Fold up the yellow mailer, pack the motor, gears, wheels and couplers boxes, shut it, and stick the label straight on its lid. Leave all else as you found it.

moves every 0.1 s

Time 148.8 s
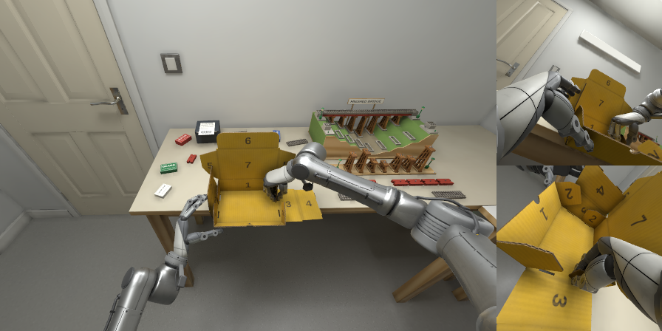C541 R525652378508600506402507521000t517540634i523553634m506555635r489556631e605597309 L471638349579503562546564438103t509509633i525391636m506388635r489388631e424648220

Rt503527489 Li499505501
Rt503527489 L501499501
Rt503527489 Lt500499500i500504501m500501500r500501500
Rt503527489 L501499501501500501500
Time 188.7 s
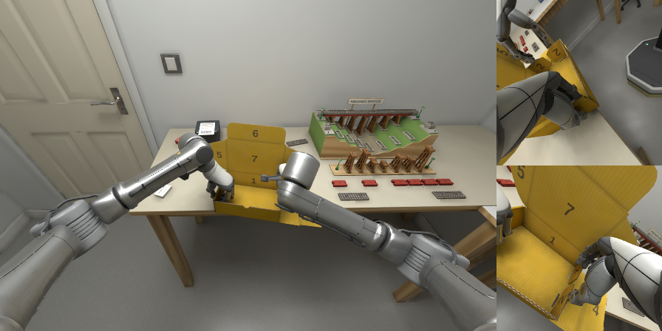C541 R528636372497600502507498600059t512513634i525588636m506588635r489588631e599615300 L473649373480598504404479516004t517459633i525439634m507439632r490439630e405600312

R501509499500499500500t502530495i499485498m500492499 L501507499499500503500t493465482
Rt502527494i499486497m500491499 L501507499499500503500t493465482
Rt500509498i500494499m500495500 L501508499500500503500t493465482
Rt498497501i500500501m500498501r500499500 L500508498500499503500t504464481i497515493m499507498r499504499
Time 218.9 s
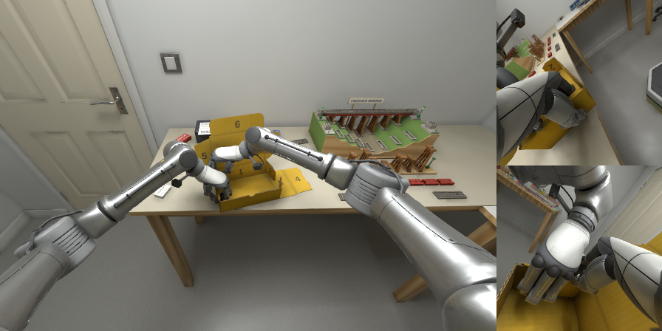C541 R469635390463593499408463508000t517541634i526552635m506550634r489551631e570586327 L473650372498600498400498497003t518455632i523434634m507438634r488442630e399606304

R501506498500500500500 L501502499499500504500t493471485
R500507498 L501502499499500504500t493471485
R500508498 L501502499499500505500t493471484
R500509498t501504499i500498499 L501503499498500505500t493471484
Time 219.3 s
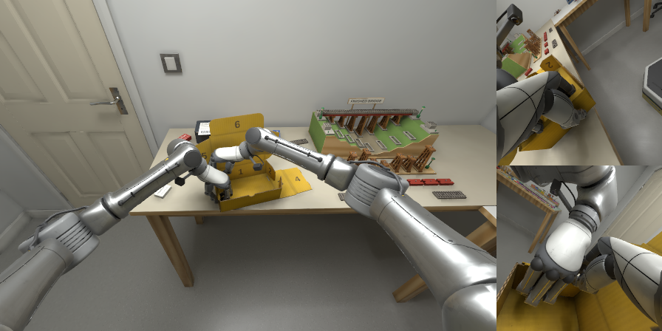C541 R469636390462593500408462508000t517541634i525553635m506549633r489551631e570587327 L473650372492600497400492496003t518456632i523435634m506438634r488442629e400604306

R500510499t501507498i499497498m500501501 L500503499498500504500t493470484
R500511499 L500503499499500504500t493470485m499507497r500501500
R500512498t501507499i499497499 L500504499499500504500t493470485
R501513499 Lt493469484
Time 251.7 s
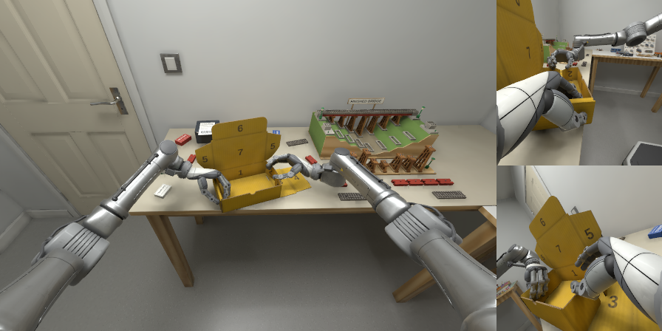C541 R524637397409528470462471588035t516531633i524582635m507583635r491584631e595604310 L475645370541576449412518455013t517462632i525434634m507431635r489428631e404610304

L500502500499500500500t499496499
L500503499t499494498i499504499m500503499
Lt499494498
L500502500t499495499
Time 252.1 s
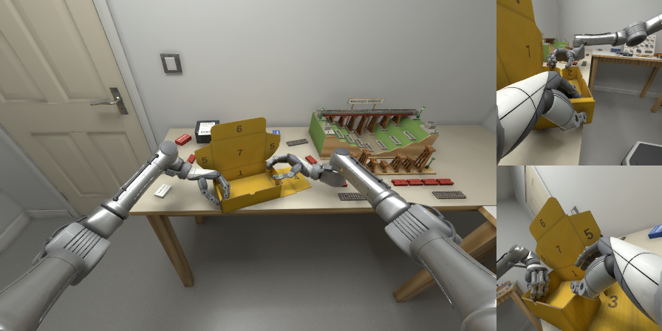C541 R524637397409528470462471588035t516531633i524582635m507583635r491584631e595604310 L475646370541576449412517455011t517461632i524435634m507433634r489429631e405610304

L500502500t499495499m500501500
L500502500t499495499
L500503500t499495499
L500503500t499495499i500504499m500502500
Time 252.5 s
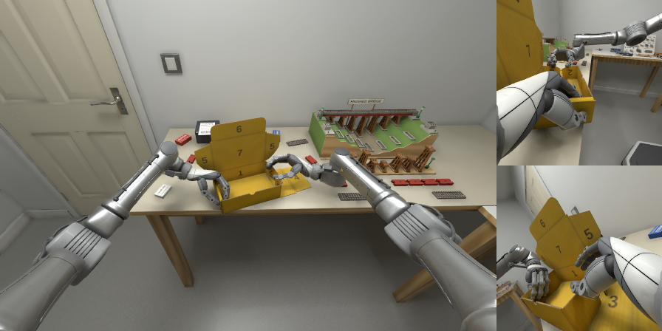C541 R524637397409528470462471588035t516532633i524582635m507583635r491584631e595604311 L475646370541576449412517455010t517460633i524435634m507433635r489429631e405610304

L500503500t499495499
L500503499t499495499
L500503499t499495498i500504499
Lt499495498
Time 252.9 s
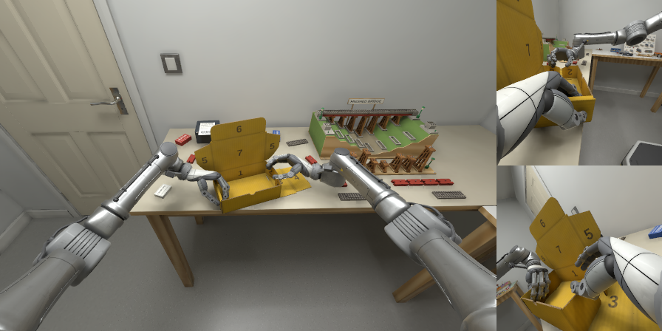C541 R524637397409528470462471588035t516531633i524582635m507583635r491584631e595604311 L475647370541576449412517455008t517459632i525436634m507434635r489429631e405611304

Lt498495499i499505499m500501500
Lt498496499
Lt498496499i499504499
Lt498495499i500504499m500502500
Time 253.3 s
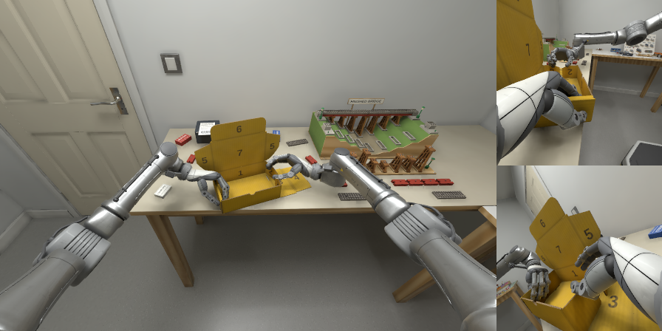C541 R524637397409528470462471588035t516532633i524582635m507583635r491584631e595604311 L475647370541576449412517455007t517459633i524437634m507435635r489429631e405611304

Lt498495499
Lt498495499
Lt498494498i499505499m500502499
Lt498494498
Lt498494498
Lt498494498
L501502500t498494498
L501503500t498494498
L501504500499500500500t498494498
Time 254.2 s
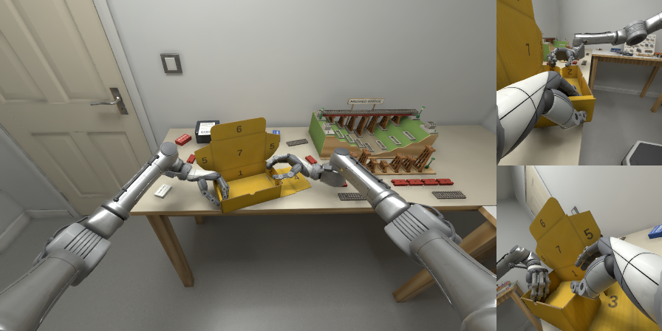C541 R524637397409528470462471588035t516532633i524582635m507583635r491584631e595604311 L475647370541576449412517455006t517459633i524438635m507437634r489429631e405611304

L500505500t498494498
L500505500499500499500t498494498
L501505500t497494498
L501506500499500500500t497494498i499505498
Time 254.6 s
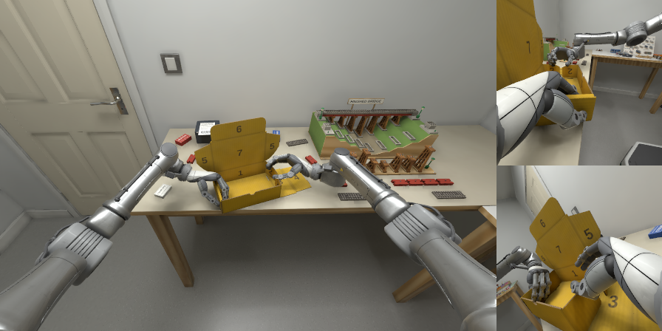C541 R524637397409528470462471588034t516532633i524582635m507583635r491584631e595604311 L474648370542575448412518455006t517459633i524437635m507437634r489429631e406611304

L501506500t497494498
L501506500498500500500t497494498
Lt497494498
Lt497494498m500501500
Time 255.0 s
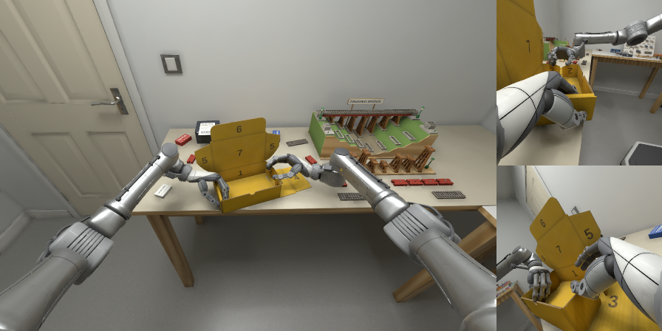C541 R524637397409528470462471588034t516532633i524582635m507583635r491584631e594604311 L475648370542575448412518455006t517459633i524438635m507437634r489429631e406611305

Lt497493498
Lt497493498
Lt497493498
Lt497493498
Lt497493498
L500507500t496493498i500505499
L500508500496500499500t496493498
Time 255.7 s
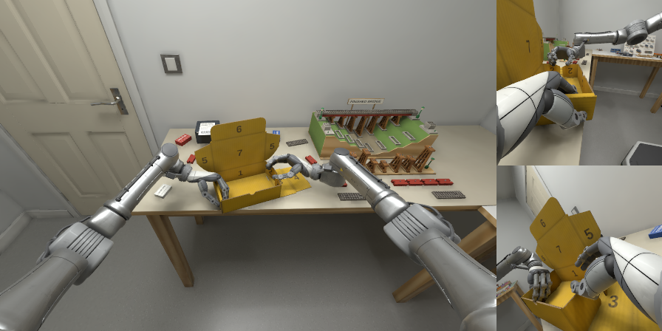C541 R524637397409528470462471588034t516532633i524582635m507583635r491584631e594604311 L474649370542575449412518455006t517459633i524438635m507437635r489429631e406611305

L501509500t496493498
L501510499495500499500t500493497i499504498
L500511499494500499500t500492497
L500512500t500492497
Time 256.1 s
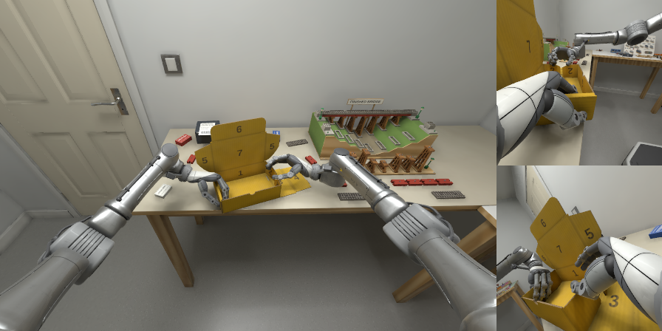C541 R524637398409528470462471588034t516532633i524582635m507583635r491585631e594604312 L474649371542575449412518455006t517459633i524438634m507437635r489429631e406611306

L500513500493500499500t500492498
L500514499492500499500t500493498
Lt500493498
L500514499t500493498
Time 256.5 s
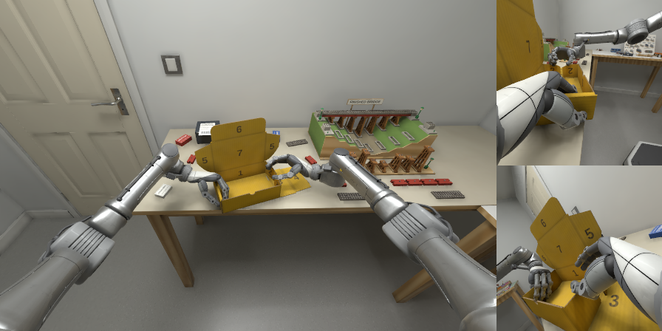C541 R524637398409528470462471588034t516532633i524582635m507583635r491585631e594604312 L474649372542576449412519455006t517460633i524438634m507437635r489429631e407611306

Lt500493498
Lt500492498
Lt500492498
Lt500492498
Lt500493498
Lt500493498
Lt500493498
Lt500492498
Lt500492497
Lt500492497
Lt500493497
Lt500493498
L501513499490500498500t500492498
Lt500492498
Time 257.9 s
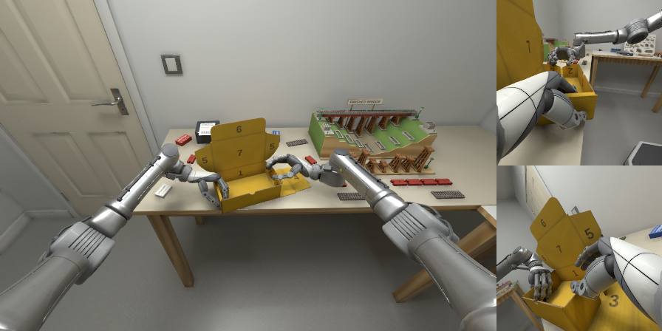C541 R524637398409528470462471588034t516532633i524582635m507583635r491585631e594604313 L474649372542576450412519456006t517460633i524438634m507437635r489429631e407611306

Lt500492498
Lt500492497
Lt500492497
Lt500492497
Lt500492498
Lt500492498
Lt500492498
Lt500492497
Lt500492497
Lt500492497
Lt500492498
Lt500492498
Lt500492498
Lt500492497
Lt500492497
Lt500492497
Lt500492498
Lt500492498
Lt500492498
Lt500492497
Lt500492497
Lt500492497
Lt500492498
Lt500492498
Lt500492498
Lt500492497
Lt500492497
Lt500492497
Lt500492498
Lt500492498
Lt500492498
Lt500492497
Lt500492497
Lt500492497
Lt500492498
Lt500492498
Lt500492498
Lt500492497
Lt500492497
Lt500492497
Lt500492498
Lt500492498
Lt500492498
Lt500492497
Lt500492497
Lt500492497
Lt500492498
Lt500492498
Lt500492498
Lt500492497
Lt500492497
Lt500492497
Lt500492498
Lt500492498
Lt500492498
Lt500492497
Lt500492497
Lt500492497
Lt500492498
Lt500492498
Lt500492498
Lt500492497
Lt500492497
Lt500492497
Lt500492498
Lt500492498
Lt500492498
Lt500492497
Lt500492497
Lt500492497
Lt500492498
Lt500492498
Lt500492498
Lt500492497
Lt500492497
Lt500492497
Lt500492498
Lt500492498
Lt500492498
Lt500492497
Lt500492497
Lt500494498i500503499
L500512499491500499500t500498500i500501500
L500510499492500499500t500500501i500499500m500499500
L501508498492500499500t500501500r500499500
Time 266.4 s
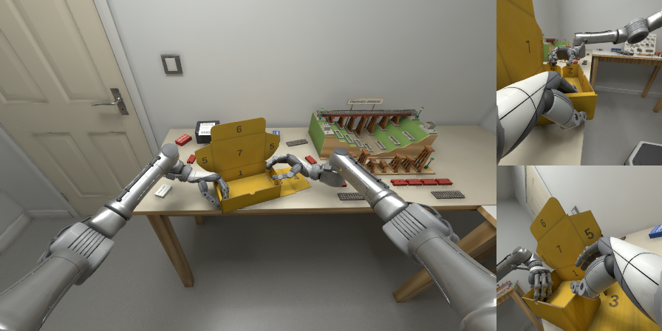C541 R524637398409528470462471588035t515531633i524582635m507583635r491585631e594604312 L474649372542576450413519455008t517461634i525437635m507437635r489429631e406611305

L501506498493500499500i500499500m500499500r500498500
L500504498494501499500t500501499i500499500m500498500
L500502498495501500500t500502500i500497500m500496500r500496500
L501500499t499507500i500493500m500493500r500493500
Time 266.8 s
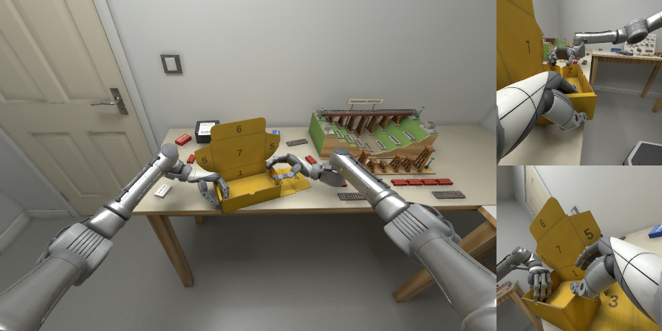C541 R524637397409528470462472588036t515530633i524582635m507583635r491585631e595604311 L474649371541576450412518455011t516462633i525435635m507434635r489426631e406611304

L502498499497500500500t499508501i500493501m500493501
L503496499r500497500
L502495500499500500500i500497501r500501501
L502494501500500500500t500502500
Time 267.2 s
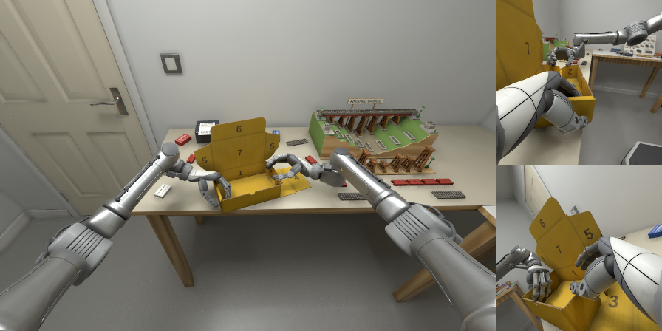C541 R524637397409528470462472588036t515530633i524582635m507583635r491584631e595604311 L475647370541575449412517455026t515470634i525429636m507428636r489421631e406611304

L501494501501500500500r500503500
Lt500501500
Lr500503500
Lr500503500
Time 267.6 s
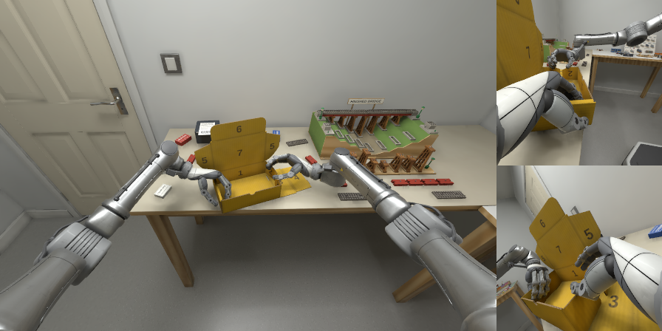C541 R524637397409528470462472588036t515530633i524582635m507583635r491584631e595604311 L475645370541576449412518455027t515471634i525428636m507428636r489424631e405611304

hold
hold
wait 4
R500499498t498490501r498499500 L501494501506501504500t500501500i500499500m500499500r500499500
R503488498500500500500t499497501i500498500m500498500 L501486501511502508500
